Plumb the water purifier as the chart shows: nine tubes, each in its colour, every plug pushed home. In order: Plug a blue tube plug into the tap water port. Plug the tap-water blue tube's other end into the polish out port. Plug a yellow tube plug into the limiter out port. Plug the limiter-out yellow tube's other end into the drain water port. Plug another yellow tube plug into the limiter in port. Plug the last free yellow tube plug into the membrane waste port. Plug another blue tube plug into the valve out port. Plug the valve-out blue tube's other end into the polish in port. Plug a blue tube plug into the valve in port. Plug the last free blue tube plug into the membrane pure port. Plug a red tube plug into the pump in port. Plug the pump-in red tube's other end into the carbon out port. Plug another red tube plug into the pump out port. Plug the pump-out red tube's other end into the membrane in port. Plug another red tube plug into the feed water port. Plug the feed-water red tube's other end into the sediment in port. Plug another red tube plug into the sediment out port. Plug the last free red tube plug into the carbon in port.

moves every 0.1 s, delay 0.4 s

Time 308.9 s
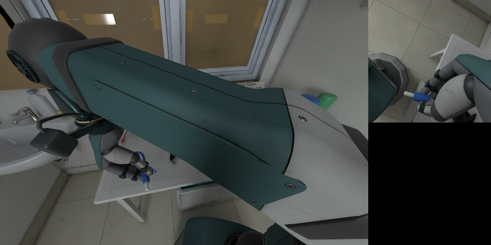C541 R481567283569572487429570508008t515534624i521558625m504556625e542533254

R547526517493533487500
R546523517494535489500
R544518516496535491500
R543514514497535492500
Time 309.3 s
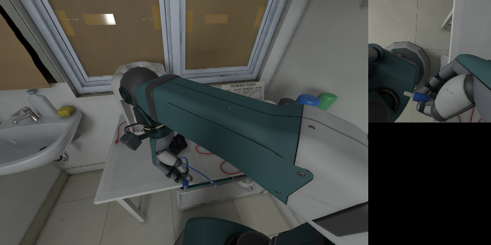C541 R504578287569553452452584525008t515534624i521558625m504556625e550532249

R542510514498535493500
R542507514499535493500
R542504513500535494500
R542501512501535494500
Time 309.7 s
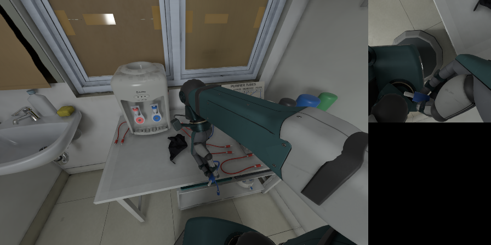C541 R524586293541539417482592535008t515534624i521558625m504556625e550532248

R543498511502536493500
R544497511504536492500
R546496511505535492500
R548495511505534491500
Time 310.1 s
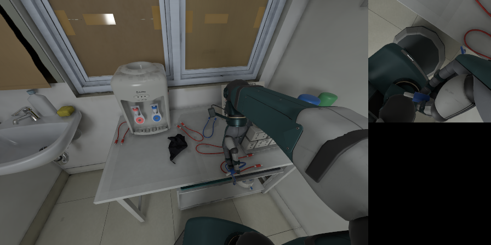C541 R543588299495536407509593535008t514534624i521558625m504556625e549532248

R549494511506534490500
R550493511508533489500
R552492510509533487500
R553493510510531486500
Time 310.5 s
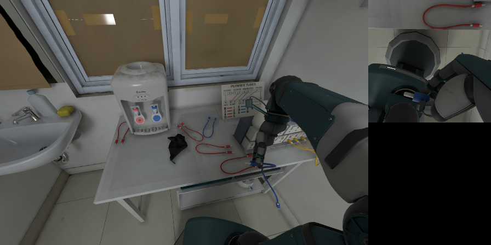C541 R562587303452543424536589527008t514534624i521558625m504556625e549532249

R554495510511529485500
R554498511512526485500
R555502512513522484500
R555506511514518484500
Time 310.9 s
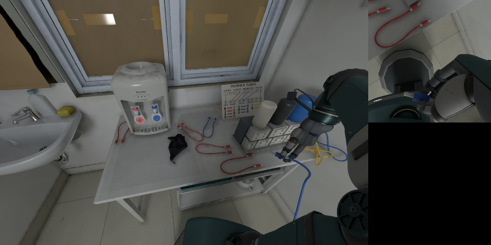C541 R585584308430560460561579512008t514534624i521558625m504556625e550532251

R555510510514515483500
R554515512514512483500
R554520514513510484500
R552525516512508485500
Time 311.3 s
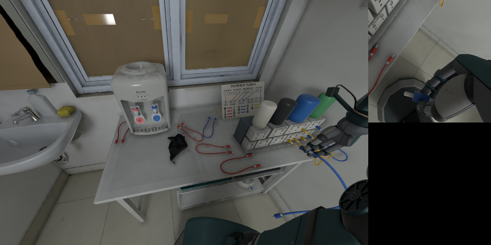C541 R609584313438578497578562499008t514534624i521558625m504556625e552532252

R550529519511506486500
R546532522509505488500
R543536524508504490500
R537541525507502491500
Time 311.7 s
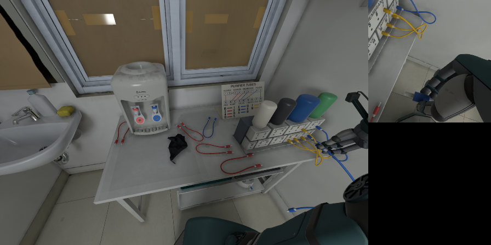C541 R632592320458588522590544495008t514534624i521558625m504556625e554532254

R529545525506501492500
R519548525505500495500
R511550525503498497500
R505551524501497498500
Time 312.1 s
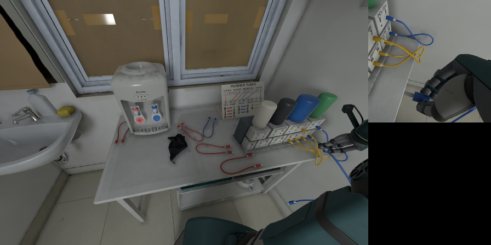C541 R651606330474590536595531494008t515534624i521558625m504556625e563534260

R502550525501496499500
R499546528500495499500
R498540531500495499500
R498530529500495499500
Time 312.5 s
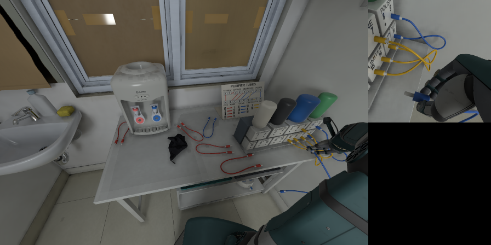C541 R658625341478589540597525497008t515534624i521558625m504556625e574538268

R500522526500496500500
R501515520
R500510514501499500500
R499505508501499499500
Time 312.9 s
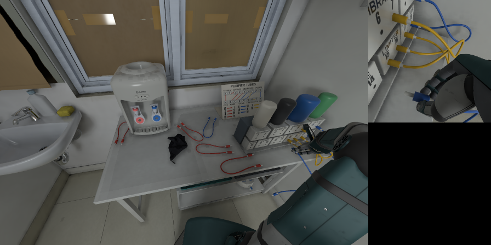C541 R658643353476589538597525503008t515534624i521558625m504556625e583545279

R500502503
hold
hold
hold
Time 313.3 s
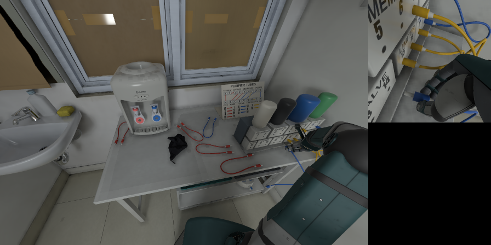C541 R658649361474589538597525506008t515534624i521558625m504556625e588550285

hold
hold
hold
hold
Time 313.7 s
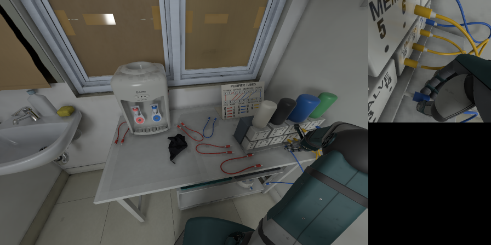C541 R658649362475589538597524507008t515534624i521558625m504556625e588550286

hold
hold
hold
hold
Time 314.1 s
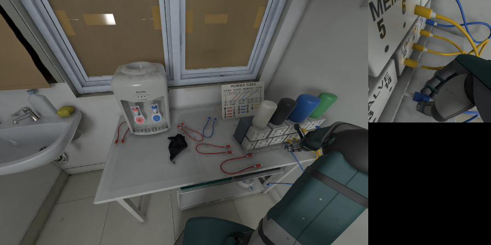C541 R658649362475589538597524507008t515534624i521558625m504556625e588550286

hold
hold
hold
hold
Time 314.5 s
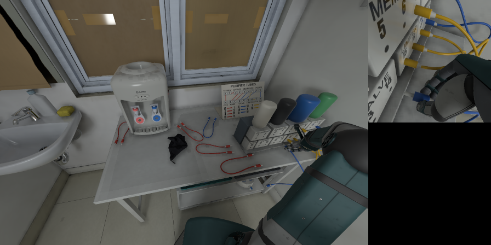C541 R658649362475589538597524507008t515534624i521558625m504556625e588550286

hold
hold
hold
hold
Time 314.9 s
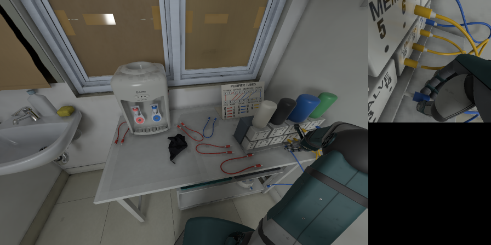C541 R658649362475589538597524507008t515534624i521558625m504556625e588550286

hold
hold
hold
hold
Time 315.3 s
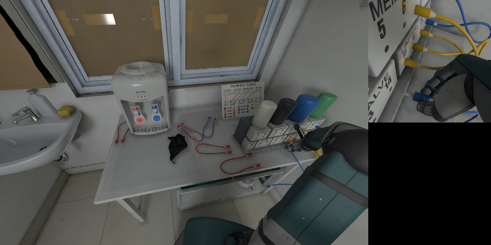C541 R658649362475589538597524507008t515534624i521558625m504556625e588550286

R499500503502499497500
R497500506505499495500
R496501506506499494500
R497501506507499494500
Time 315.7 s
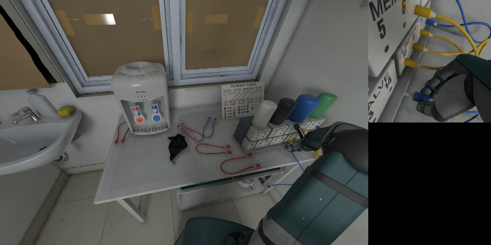C541 R658649362475589538597524507008t515534624i521558625m504556625e588550286

R497500507507499494500
R496500507506499494500
R497500506504499496500
R499500505
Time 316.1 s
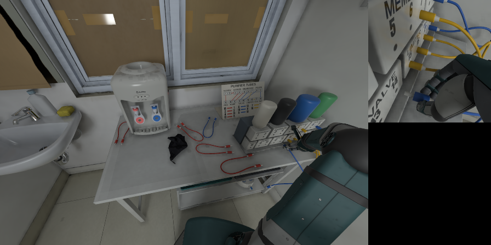C541 R657650364481588544598517510008t515534624i521558625m504556625e587550285

R499500505
R499500505
R499499504500499500500
hold
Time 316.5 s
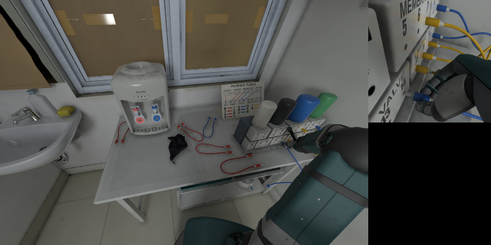C541 R656650367486585550599509512008t515534624i521558625m504556625e586549286

hold
hold
hold
hold
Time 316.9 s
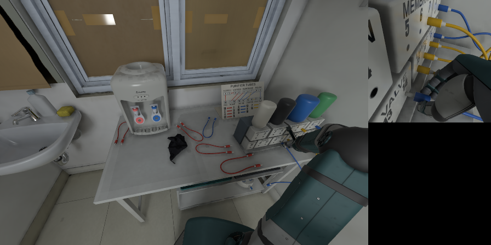C541 R656650368486586550599509513008t513535624i521558625m504557626e586550287

hold
hold
hold
hold
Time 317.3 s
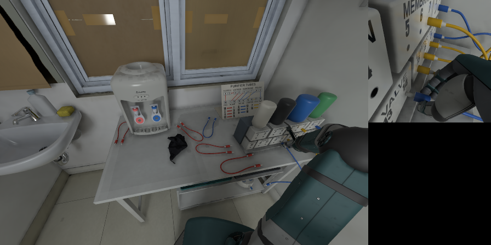C541 R656650368486586550599509513008t513535624i521558625m504557626e586550287

hold
hold
hold
R499500502503500497500
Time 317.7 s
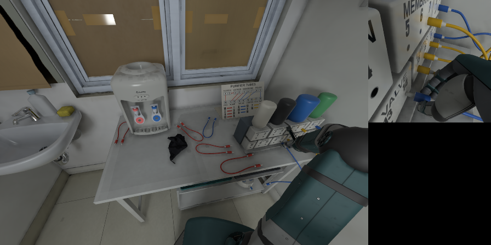C541 R656650368486586550599509513008t513535624i521558625m504557626e586550287

R498499499505500494500
R498499498506500493500
R498499497505500494500
R499500500503499496500
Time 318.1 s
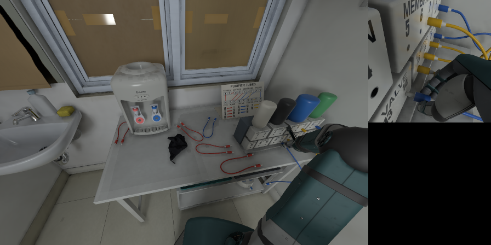C541 R656650368486585550599509513008t513535624i521558625m504557626e586550287

R500500502
R500500504
R499500505
hold
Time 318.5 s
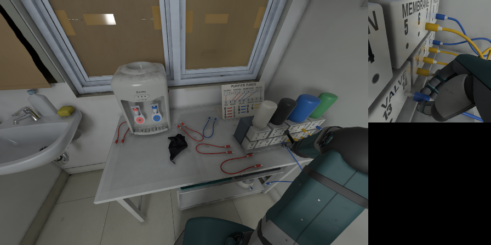C541 R656649367493582557599499513008t514535624i521558625m504556625e585549285

R499500504
hold
R499499503
hold
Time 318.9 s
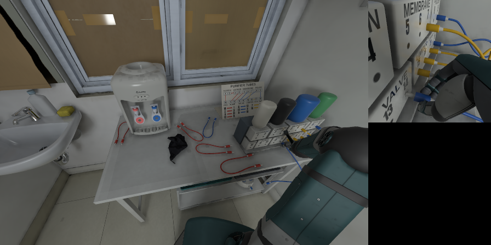C541 R656650368494582557599498514008t513535624i521558625m504557626e585549286

hold
hold
hold
R500500502498500502500
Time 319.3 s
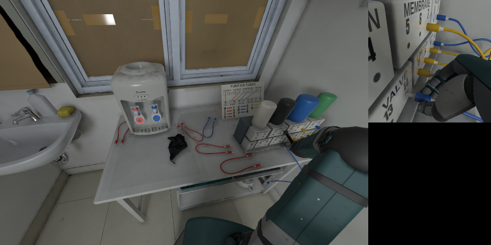C541 R656650368493582557599498514008t513535624i521558625m504557626e585549286

R501500501496501505500
R502501500495501507500
R503501499495501506500
R502501501496500504500
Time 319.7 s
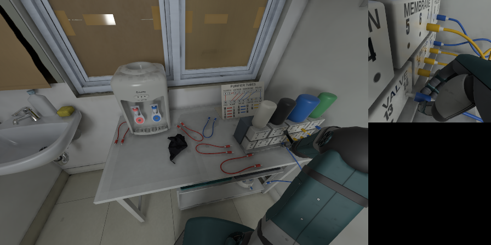C541 R656650368493582557599499514008t513535624i521558625m504557626e585549286

R501500503
R500500504
R500500505
R499500505500499500500
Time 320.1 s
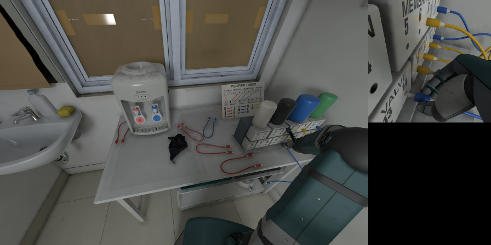C541 R656650368487585551599508512008t514535624i521558625m504557626e586549286

hold
hold
hold
hold
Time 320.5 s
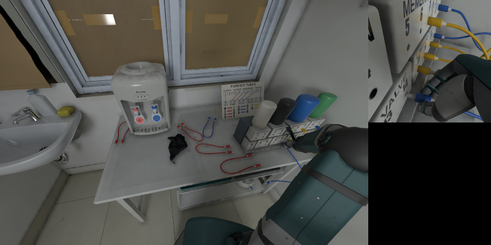C541 R656650368486585550599509512008t512535624i521558625m504558626e586550287

R498498501503501498500
R497497498505501497500
R497496496505502496500
R498497496505502497500
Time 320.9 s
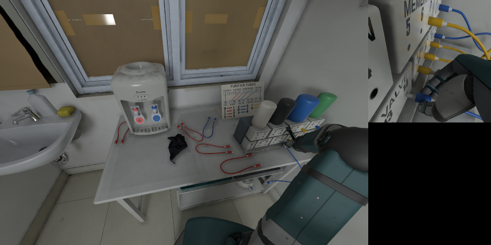C541 R656650369486585550599509513008t512535624i521558625m504558626e586550287

R498498499504501498500
R499500502
R500500504
R500500505500499500500
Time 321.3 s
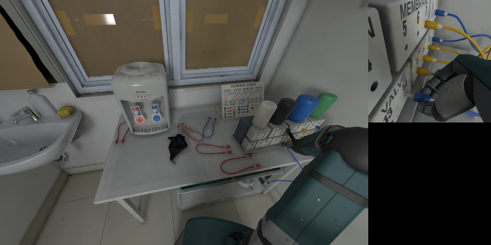C541 R656649367491582556599504511008t514535624i521558625m504557626e585549286

R499500504
R498499504
hold
R499499503
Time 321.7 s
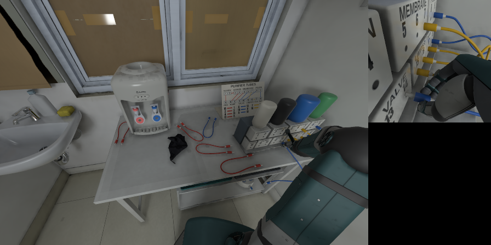C541 R656649368492581558599502511008t513535624i521558625m504557626e585549286

hold
hold
R501500502496500504500
R503502501493501508500
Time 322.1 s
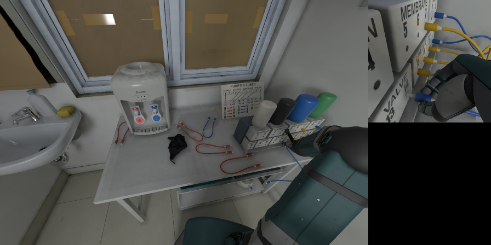C541 R655649368492581558599502511008t512535624i521558625m504558626e585549286

R504503500491501510500
R504503499491501509500
R503502501495501506500
R501501502
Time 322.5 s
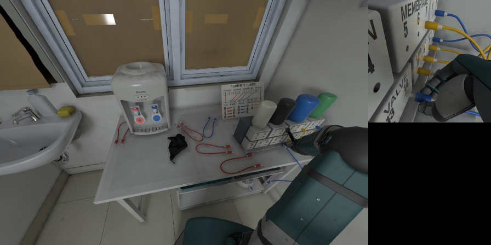C541 R656649368489583555599507511008t512535624i521558625m504558626e585549286

R500500504499499500500
R500499505
R499499505
hold
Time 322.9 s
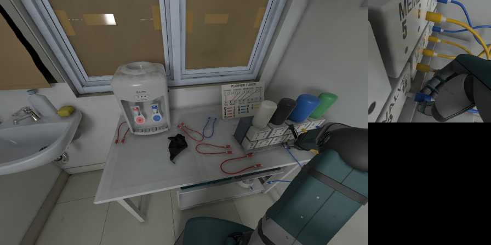C541 R656651368480586547598518508008t513535624i521558625m504557626e587551287

hold
hold
hold
hold
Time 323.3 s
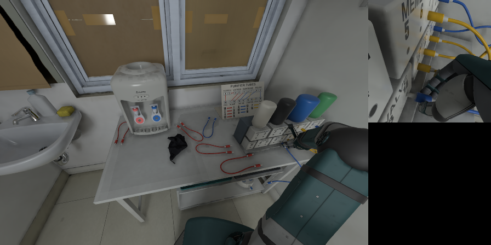C541 R656651369480586546598518509008t511535624i521558625m504558626e587551288

R499497501500500500500
R499496499499501501500
R499496497499501502500
R500496496499501502500
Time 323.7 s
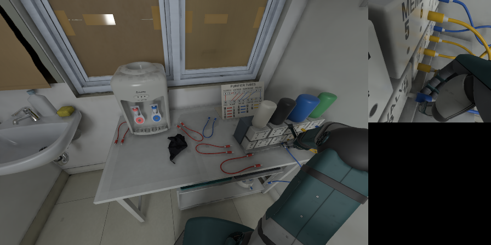C541 R656651369480586546598518509008t511535624i521558625m504558626e587551288

R500497499499500501500
R499499502
R500500504
R500499504t502515495m500494498
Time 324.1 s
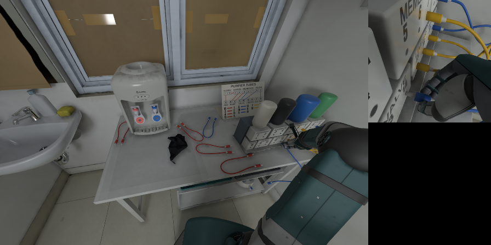C541 R656650367479586546598520507008t513535624i521558625m504557626e587551287

hold
R499500503500499499500
hold
hold
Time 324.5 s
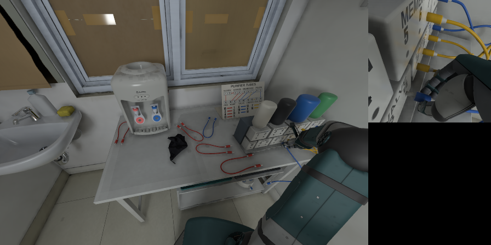C541 R656649368478587545597521507008t513535624i521558625m504557626e587551287

R499499502
hold
hold
R500499499500501500500
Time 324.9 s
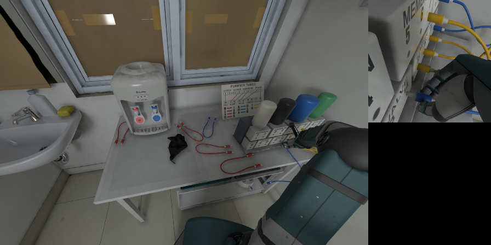C541 R656649368478587545597521508008t512535624i521558625m503558626e587551288

R500499496
R500499496
hold
hold
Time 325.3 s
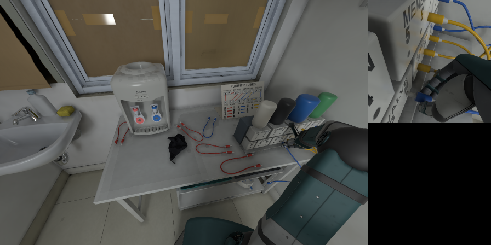C541 R656649368478587545597521508008t512535624i521558625m503557626e587551288

hold
hold
hold
R501500500497500503500
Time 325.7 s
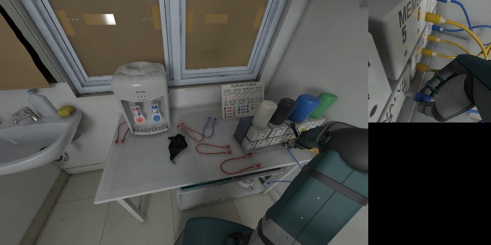C541 R656649367478587545598521507008t513535624i521558625m503557626e587550287

R502501501494500506500
R502502501492500508500
R502501501492499508500
R502501501492499508500
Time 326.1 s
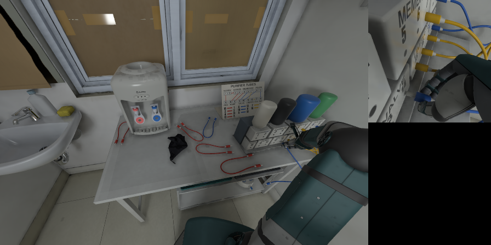C541 R656649367478587544597521507008t513535624i521558625m503557626e587550287

R502501501492499507500
R501501502
R500500503
R499499504500500500500
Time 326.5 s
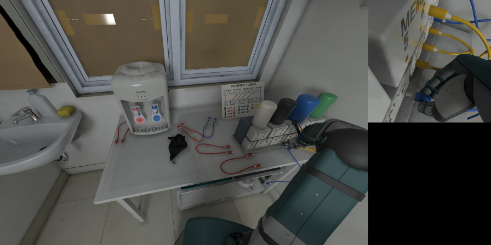C541 R656650367468588534594533505008t513535624i521558625m503557626e589553289

R499499504
R499500503500499500500
hold
R499499502500500500500
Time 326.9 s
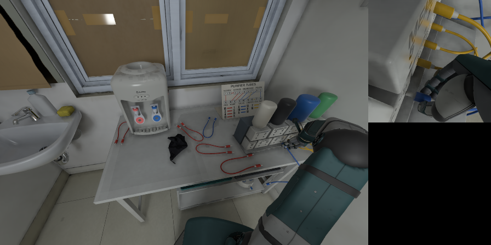C541 R657650368463588529593538504008t513535624i521558625m503557626e592556292

R500499502
hold
hold
hold
